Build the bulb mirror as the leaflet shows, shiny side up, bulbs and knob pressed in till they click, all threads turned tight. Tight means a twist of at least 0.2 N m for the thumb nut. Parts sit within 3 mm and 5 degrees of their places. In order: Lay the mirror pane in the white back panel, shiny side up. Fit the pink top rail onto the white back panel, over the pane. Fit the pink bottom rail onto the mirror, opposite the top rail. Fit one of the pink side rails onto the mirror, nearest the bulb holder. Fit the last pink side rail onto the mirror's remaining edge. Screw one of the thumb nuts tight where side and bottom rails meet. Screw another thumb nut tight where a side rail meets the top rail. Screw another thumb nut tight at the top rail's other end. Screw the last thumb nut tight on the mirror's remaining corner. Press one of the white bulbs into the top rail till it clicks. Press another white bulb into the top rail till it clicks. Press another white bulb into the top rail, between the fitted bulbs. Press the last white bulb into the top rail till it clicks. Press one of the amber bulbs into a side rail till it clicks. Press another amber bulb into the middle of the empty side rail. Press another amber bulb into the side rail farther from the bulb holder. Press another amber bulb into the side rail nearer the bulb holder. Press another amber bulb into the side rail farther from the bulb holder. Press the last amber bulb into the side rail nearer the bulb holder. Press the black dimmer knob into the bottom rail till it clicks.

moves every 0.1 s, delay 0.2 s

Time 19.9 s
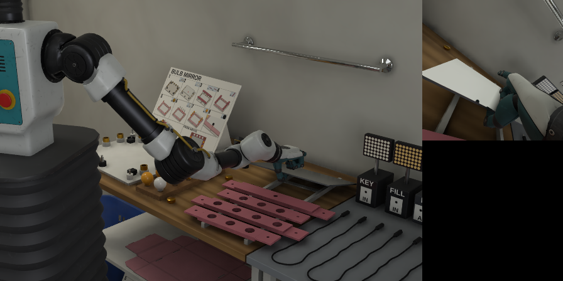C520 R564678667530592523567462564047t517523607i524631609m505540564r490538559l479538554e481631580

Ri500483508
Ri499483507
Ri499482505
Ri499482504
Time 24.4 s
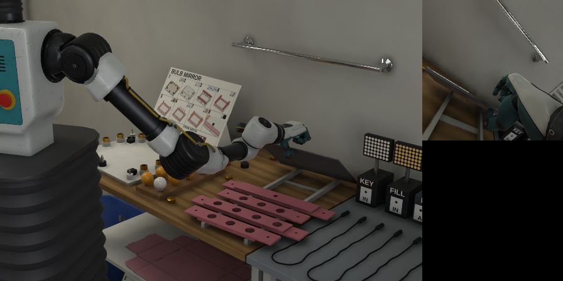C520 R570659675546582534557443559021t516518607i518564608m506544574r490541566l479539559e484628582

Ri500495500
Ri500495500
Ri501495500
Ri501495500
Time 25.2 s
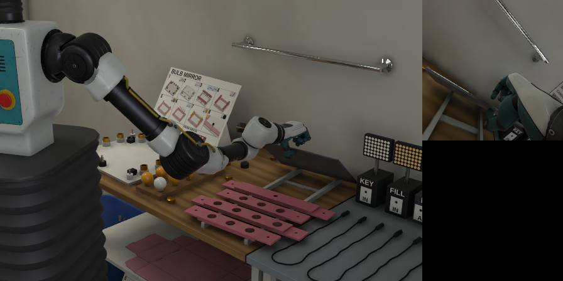C520 R570659675546582534557443559016t516518607i519554608m506544574r490541566l479539559e484628582

Rt502520493m500500497r500500497
Rt502518492i503484490m500500497r500500497l501501497
Rt503521490i504483489m500500497
Ri504482487m500500497r500500497l500500498
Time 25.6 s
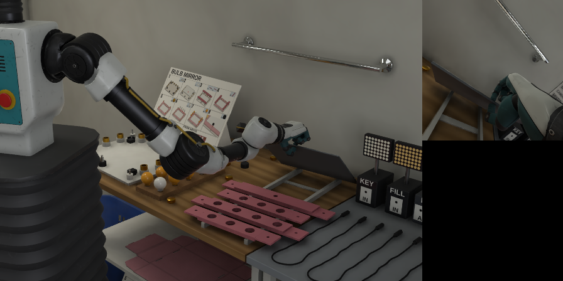C520 R570659675546582534557443559000t517531605i521547603m506544571r490540563l479539557e484628582

Rt503520486i505481484m500500497r500500497l500500498
Rt503520485i505480483m500500497l500500498
Ri505481483m500500497r500501497l500501498
R499499499500500501500
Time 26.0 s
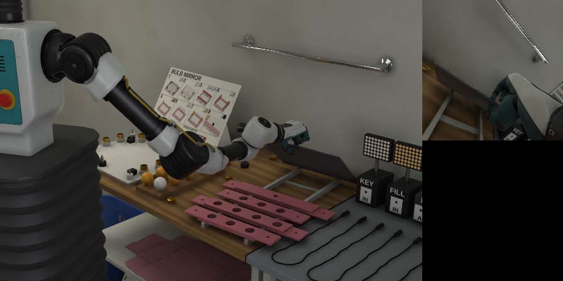C520 R570659675546582534557443559000t517532608i520547606m507544567r491540560l479539554e484628582

Rm500501498l500501499
Rm500501498r499501499l500501499
hold
R501492501498501502500
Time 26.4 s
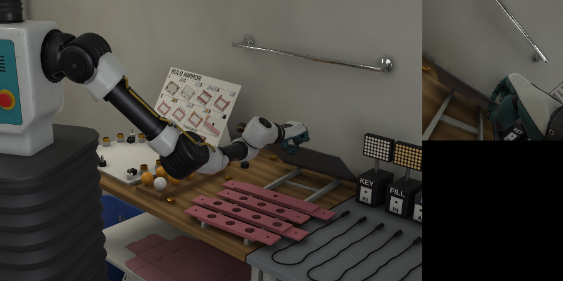C520 R570659675546582534557443559000t517533609i520548606m507544564r491541557l479540552e484628582

R503484503494502505500r500501499l500501499
R503475506491502508500
R502471506488502511500
R501467504489501511500
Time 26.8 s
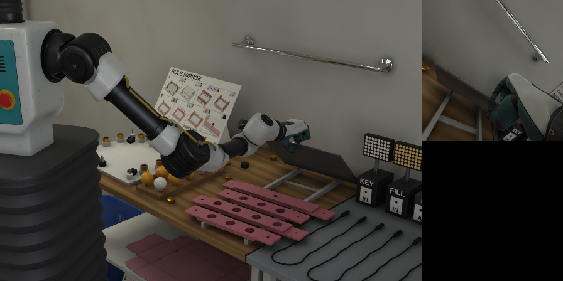C520 R572655675543585530560448561000t517533609i520548606m507545563r490542556l478542551e486626584

R499465502490500509500i505480482
R497465499493500506500i506479480
R496465497495500503500
R496464496497500502500
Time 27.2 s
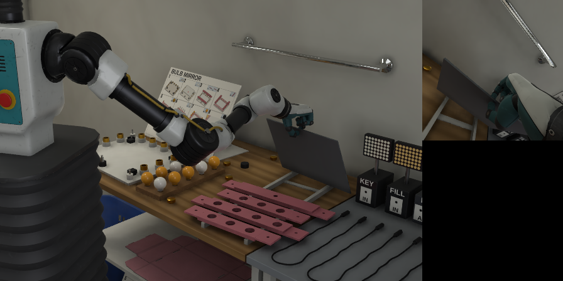C520 R572644676531593516567466566000t518533608i520548607m507545563r490543556l478542551e492619590

R497465497
R497465497499500501500
R496466497498500502500
R496470497
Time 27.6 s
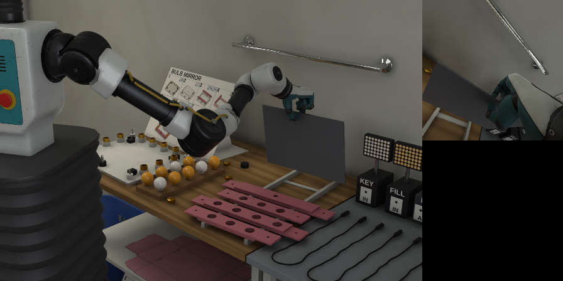C520 R571633675529595513568470567000t517534608i520548608m507545563r490543556l478542551e495615589

R497481498
hold
hold
Rt502518486i506479478
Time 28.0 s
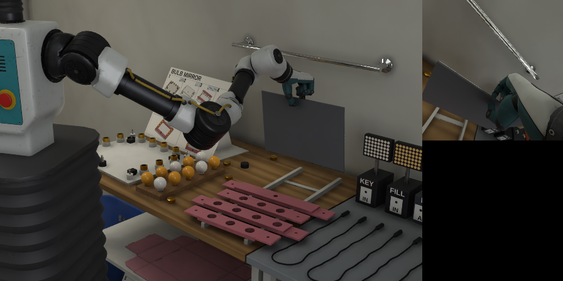C520 R570622674527596511568473568000t517534608i520548607m507545563r490543556l478542551e498611590

hold
hold
R490496496500507500500
R482494491499514500500
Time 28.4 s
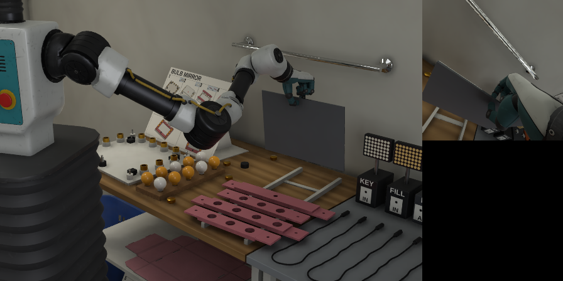C520 R570623674527596511568473568000t517534608i520548607m507545563r490543556l478542551e498611590

R476494489499518500500
R476495488500519499500
R477497489500519500500
R479498489500518500500
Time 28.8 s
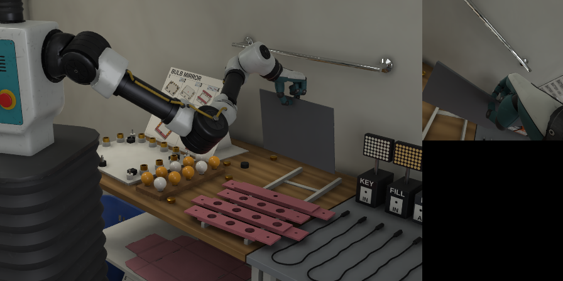C520 R563622671529596505581473552000t517534608i520548607m507545563r490543556l478542551e495615590

R486497493500512500500
Ri506478477
R498497499
R498498499499500500500
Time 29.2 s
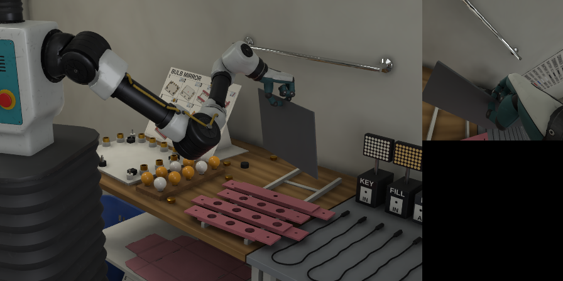C520 R558622668529596501589472537000t517534608i520548607m507545563r490543556l478542551e491619593

R498497499
hold
B500501503
Rt501517486i506478476 B499505512
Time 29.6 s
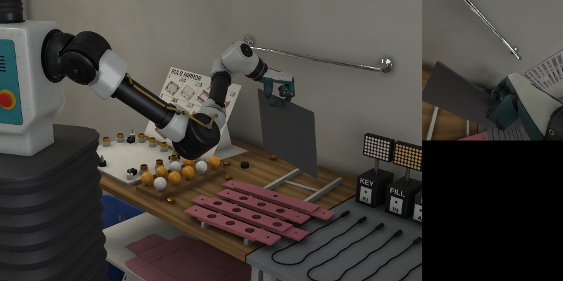C520 R558622667529596500589473537000t517534608i520548607m507545563r490543556l478542551e491620594

B497511525
B495517538
B494522550
B492526560
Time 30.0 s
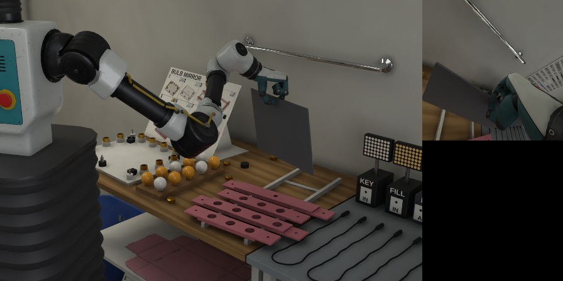C520 R549622679529596502586473543000t517534608i520548607m507545563r490543556l478542551e486620601

B491529568
B490532574
B490534578
B489534579
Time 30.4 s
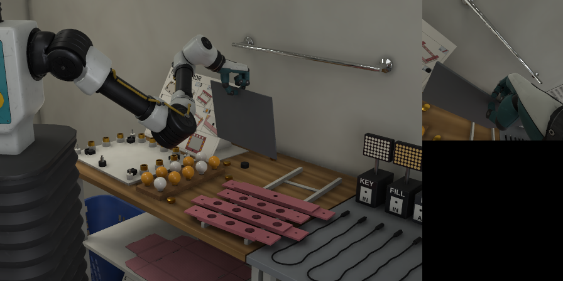C520 R521621705528596507578473557000t517534608i520548607m507545563r490543556l478542551e475620615

B490533576
B490532574
B491528565
Rt501517487i506478475 B493524557
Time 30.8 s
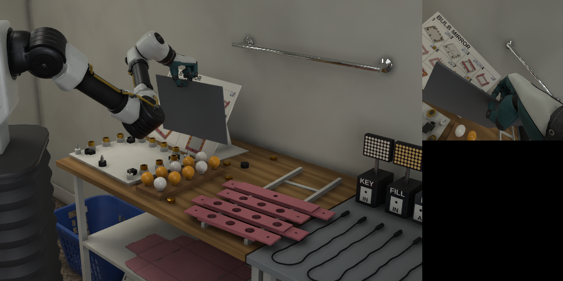C520 R471621735526596513561473574000t517534608i520548607m507545563r490543556l478542551e447620638

B494520547
B496515535
B497510522
hold
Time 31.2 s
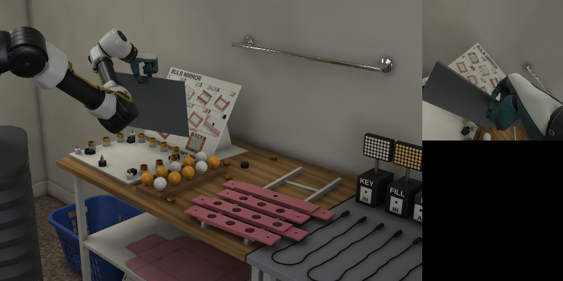C520 R444622745524596517551473582000t517534608i520548607m507545563r490543556l478542551e434620645

hold
hold
hold
hold
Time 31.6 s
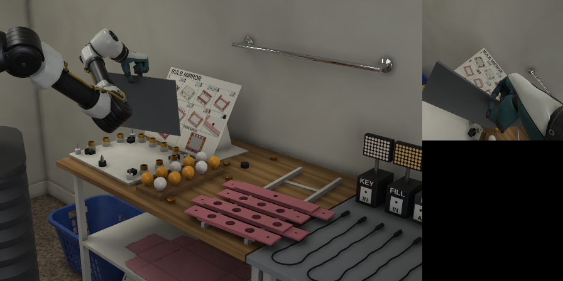C520 R439622746523596517549473583000t517534608i520548607m507545563r490543556l478542551e429620647

R498496499500501500500
R500497506500508500500
R502499515500515500500t500516488i506478474
R500502520500519500500
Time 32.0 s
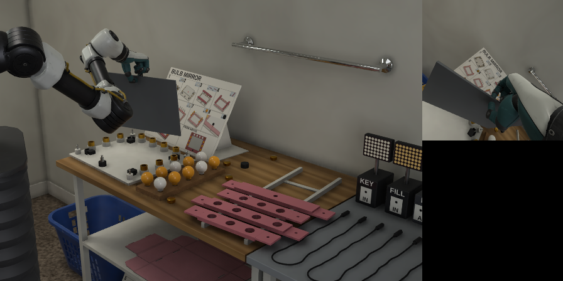C520 R439622747524596516552473581000t517534608i520548607m507545563r490543556l478542551e427620649

R499506521500520499500
R499515518500518499500
R500522514501515499500
R501516507501509499500
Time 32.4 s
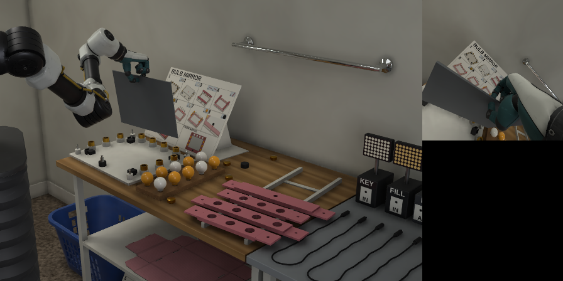C520 R439624754527596510569474567000t517533608i520548607m507545563r490543556l478542551e412620659

R500505501
hold
hold
hold
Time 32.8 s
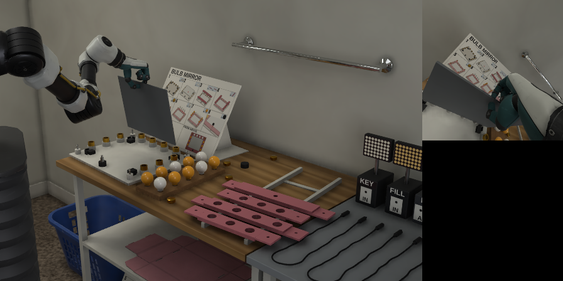C520 R440630757528596508576473559000t517533608i520548607m507545563r490543556l478542551e405618663

hold
hold
R499497498
hold
hold
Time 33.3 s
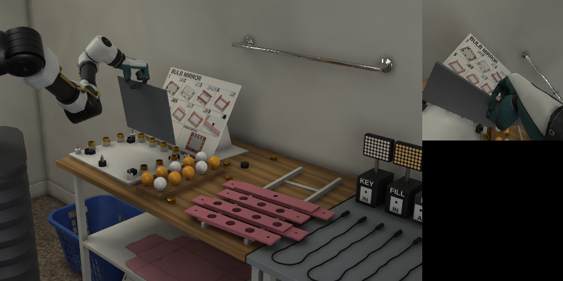C520 R440630758528596508576473559000t517533608i520548607m507545563r490543556l478542551e405618663

hold
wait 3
R503507497502499502500t500516489i507478473
R506517495504499503500
R506522495503499503500
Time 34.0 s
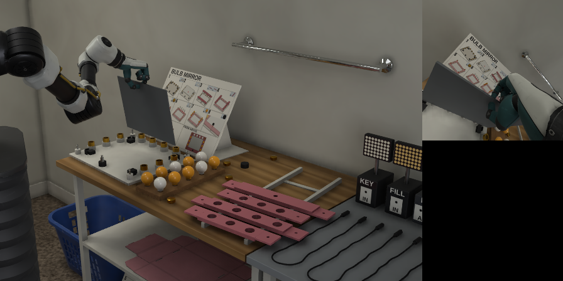C520 R440630757528596508576473559000t517533608i520548607m507545563r490543556l478542551e405618663

R503516497
R500510499
R498505499501500500500
hold
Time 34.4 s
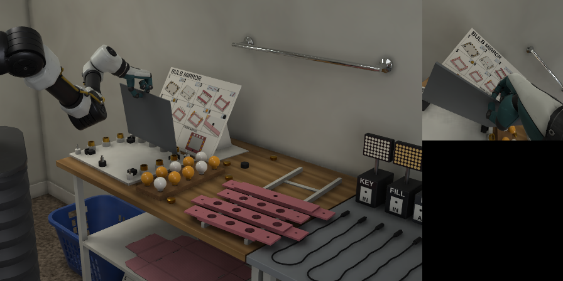C520 R442640757525596511576474559000t517533608i520548607m507545563r490543556l478542551e408622658

R500498498
hold
hold
hold
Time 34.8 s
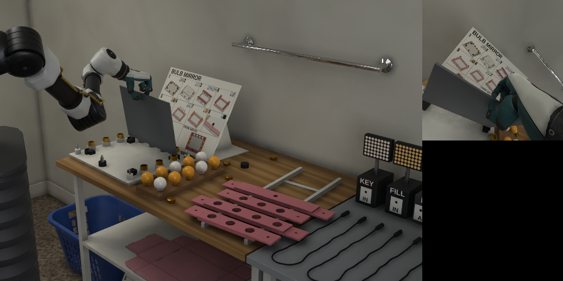C520 R442640757525596512576473559000t516533608i520548607m507545563r490543556l478542551e408622658

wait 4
R498498498
R498499498
R497500499
R498499500
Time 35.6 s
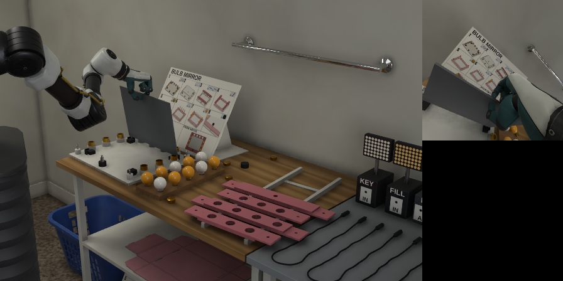C520 R442641757525596512576473559000t516533608i520548607m507545563r490543556l478542551e408622658

R497499501t500516490i507478472
R498499501
hold
hold
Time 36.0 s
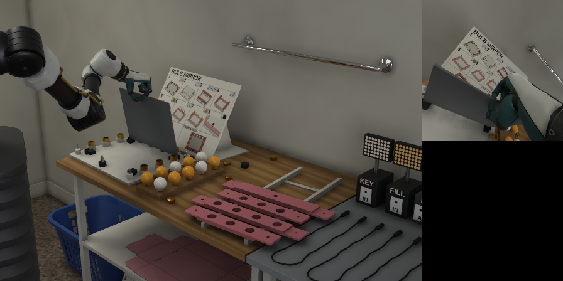C520 R441642757525596512576473559000t516533608i520548607m507545563r490543556l478542551e408622658

hold
R491500492500501498500
R483503485500501495500
R478505480500501494500
R478506480501501494500
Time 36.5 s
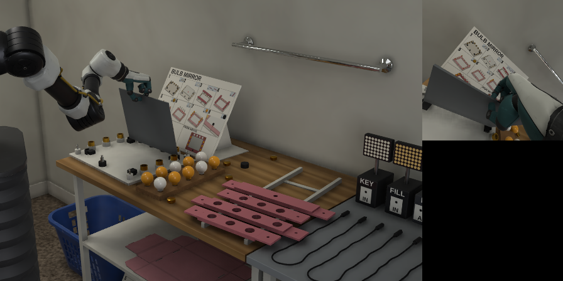C520 R440642757525596512576473559000t516533608i520547607m507545563r490543556l478542551e407623658

R478509479503500494500
R477513478505499493500i506479475
R478516479505499493500
R480517481505499493500
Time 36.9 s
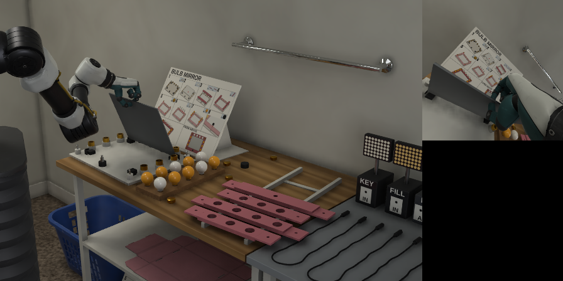C520 R432645749534593514574465557000t516533608i520547606m507545563r490543556l478542551e403631651

R483517483505499494500
R485516485505499494500
R490509490
hold
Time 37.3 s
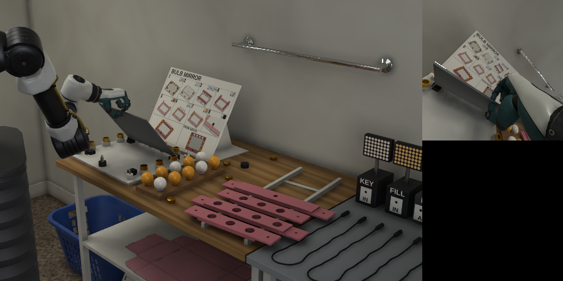C520 R424652742543588521569453555000t516532608i520547605m507545563r490543556l478542551e399639640

hold
hold
hold
Rt500518488i506480478
R500498500
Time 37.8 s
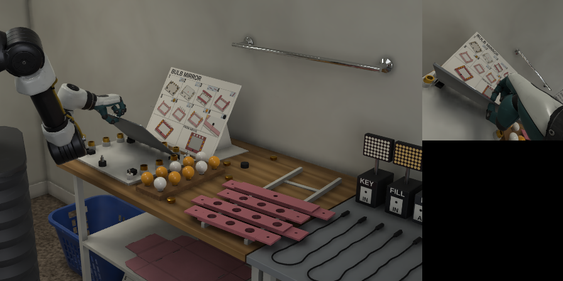C520 R422655740545586524567450555000t516532609i520546604m507545563r490543556l478542551e397641637

hold
R500498500
Ri505480479
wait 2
Rt500501500i499504505l501500500
Ri497512508
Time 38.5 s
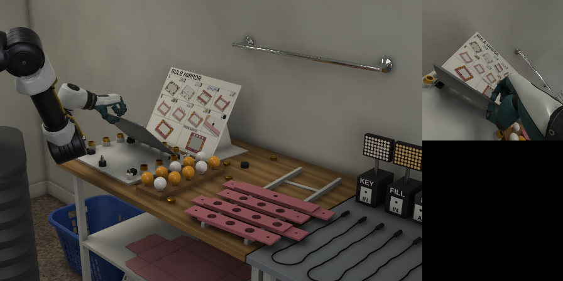C520 R422655740545586524567450555000t516532609i520546604m507545563r490543556l478542551e397641637

hold
Rt500500499i497513507
Ri497514506
Ri497515505
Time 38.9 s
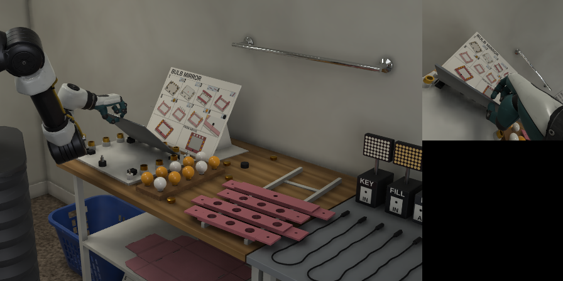C520 R422655740545586524567450555004t516532610i518557611m507545563r490543556l479542551e397641637

Ri499516504
Ri501516503
Ri501517502
Ri500517501
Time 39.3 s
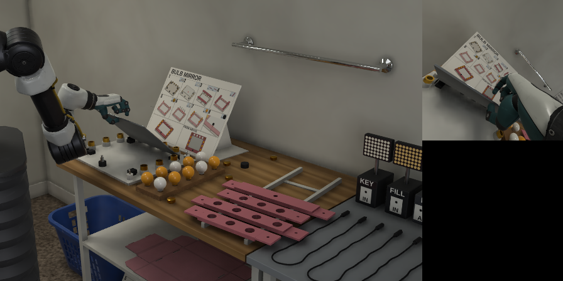C520 R422655740545586524567450555015t516530609i515575618m507545563r490543556l479542551e397641637

Ri500517499
Ri500517498
Ri500517497
R497503497501500499500i499517495
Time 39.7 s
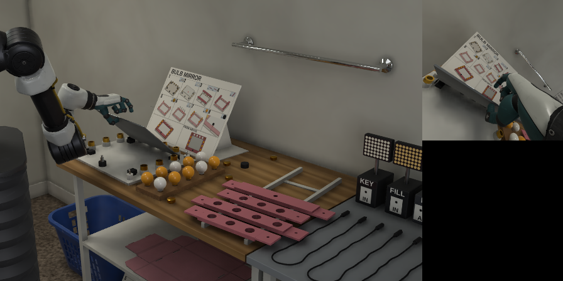C520 R422655740545586524567450555026t516530609i516596619m507545563r490543556l479542551e397641637

R493512493501499499500i499516494
R489521490i500516493
R489524489500501500500i500516491
R491524490499504501500i500515490
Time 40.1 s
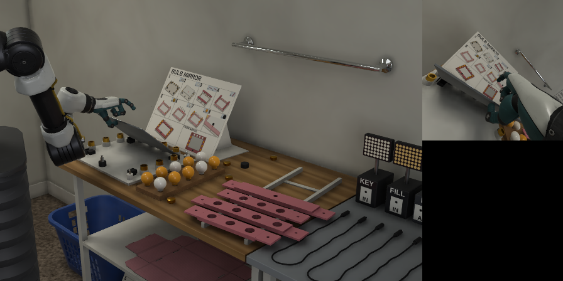C520 R420658739546586525566449555036t516531609i515617613m507545563r490543556l479542551e397641636

R492523491498507503500i500514489
R493523493497509506500i501510492
R494522494496509508500i501506495
R496521495495510509500
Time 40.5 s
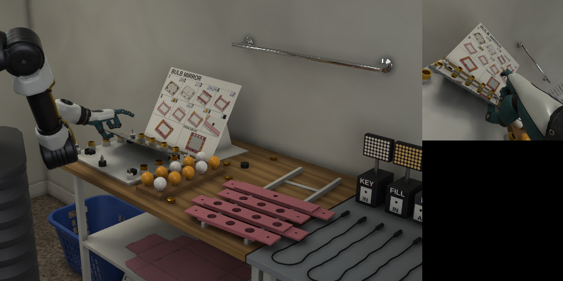C520 R417670734544588519573453550046t516530609i516638600m507545563r490543556l479542551e391643633

R497519495495512509500
R498517496496513509500
R498516496497513509500
R499515496498513509500
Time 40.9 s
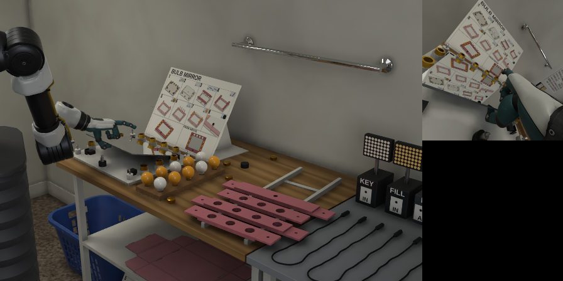C520 R415679732535594507585466540047t516530610i516640598m507545563r490543556l479542551e388641639

R499514496499513509500
R500510497499510507500
R500504498
R500499499500502501500
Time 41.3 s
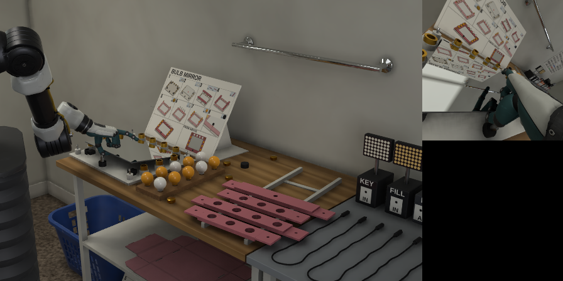C520 R415685731525597500593476527047t516530609i516640598m507545563r490543556l479542551e386638643

hold
hold
R500500499501500502500
R500504499501501503500
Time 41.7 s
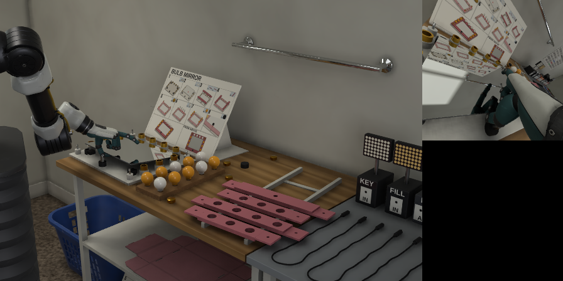C520 R415686731523597499594478524048t516530609i516640598m507545563r490543556l479542551e386637645

R500506499501501504500
R500505499501501504500
R499504499502501504500
R499503498
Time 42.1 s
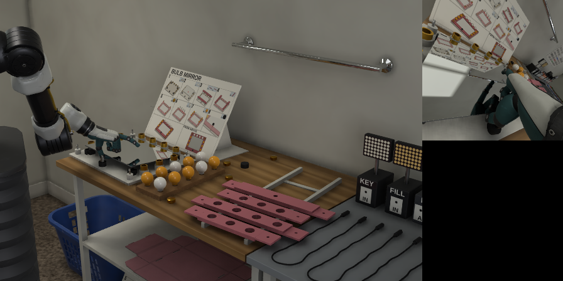C520 R415688731519598500595481523048t515530609i516640598m507545563r490543556l479542551e387637644

R499503498501500502500
R498503498501500502500t501502500
R498502498501500502500
R498501497501500502500
